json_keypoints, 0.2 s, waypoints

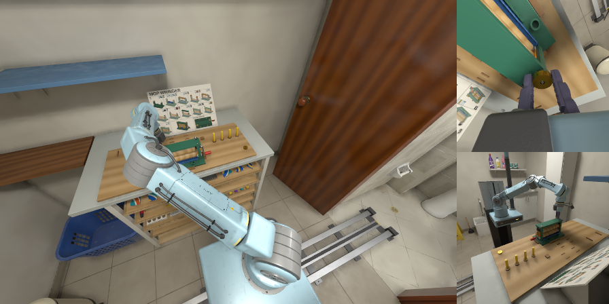R 647 284 1011, 0 -1 -100, -87 49 0, 27. Base. Camera 16 156 1545, 65 -25 -72, -35 -94 0
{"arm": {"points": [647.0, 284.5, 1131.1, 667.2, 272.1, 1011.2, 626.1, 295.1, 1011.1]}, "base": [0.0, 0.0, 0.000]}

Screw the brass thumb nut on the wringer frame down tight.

{"arm": {"points": [644.0, 281.2, 1131.1, 655.3, 267.1, 1011.1, 631.3, 293.8, 1011.1]}, "base": [0.0, 0.1, 0.000]}
